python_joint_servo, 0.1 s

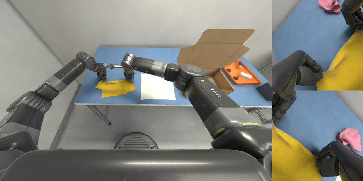R joints 76 3 -88 67 -123 72 -121, 531 66 829, -28 -4 -96, 95 15 -28, 0, tips 16 56 116, 16 65 126, 3 55 124, -12 53 122, -28 55 109. L joints 55 41 -54 84 55 -76 21, 540 251 832, -27 5 -96, -94 22 28, 0, tips 17 -42 125, 22 -53 126, 4 -45 124, -13 -47 122, -27 -49 109. Torso joints 294. Base. Head 0 54. Camera 86 2 1372, 55 0 -84, 0 -100 0
right.servo_j([1.322, 0.055, -1.538, 1.161, -2.148, 1.261, -2.120])
right.gripper.move(0.000)
right.move_thumb(0.016, 0.056, 0.116)
right.move_index(0.016, 0.065, 0.126)
right.move_middle(0.003, 0.055, 0.124)
right.move_ring(-0.012, 0.053, 0.122)
right.move_little(-0.028, 0.055, 0.109)
left.servo_j([0.966, 0.718, -0.946, 1.473, 0.964, -1.328, 0.362])
left.gripper.move(0.000)
left.move_thumb(0.017, -0.042, 0.125)
left.move_index(0.022, -0.053, 0.126)
left.move_middle(0.004, -0.045, 0.124)
left.move_ring(-0.013, -0.047, 0.122)
left.move_little(-0.027, -0.049, 0.109)
torso.move(0.294)
base.move(0.000, 0.000, 0.000)
head.move(0.000, 0.948)

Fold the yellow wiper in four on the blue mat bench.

right.servo_j([1.323, 0.154, -1.538, 1.371, -2.247, 1.230, -1.973])
right.move_thumb(0.020, 0.073, 0.106)
right.move_index(0.020, 0.039, 0.116)
right.move_middle(0.005, 0.046, 0.120)
right.move_ring(-0.012, 0.054, 0.122)
left.servo_j([0.901, 0.809, -0.881, 1.605, 0.998, -1.243, 0.394])
left.move_thumb(0.021, -0.083, 0.099)
left.move_index(0.019, -0.026, 0.113)
left.move_middle(0.006, -0.035, 0.118)
head.move(0.000, 0.946)
